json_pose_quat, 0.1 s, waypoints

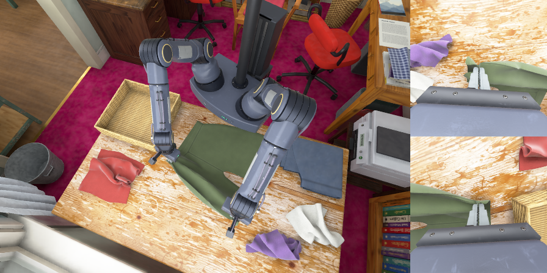R 522 -7 886, 11 2 -99, 17 -99 0, 3. L 530 386 958, 12 1 -99, 16 -99 0, 2. Base. Camera 617 353 1837, -29 -30 -91, -65 76 -4
{"right": {"position": [0.522, -0.007, 0.886], "rotation": [0.003, -0.995, -0.084, -0.055], "gripper": 0.003}, "left": {"position": [0.530, 0.386, 0.958], "rotation": [0.003, -0.995, -0.082, -0.058], "gripper": 0.002}, "base": [0.000, 0.000, 0.000]}

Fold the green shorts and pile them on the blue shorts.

{"right": {"position": [0.493, -0.012, 0.901], "rotation": [0.006, -0.992, -0.084, -0.095], "gripper": 0.000}, "left": {"position": [0.480, 0.382, 0.988], "rotation": [0.006, -0.992, -0.080, -0.095], "gripper": 0.000}}
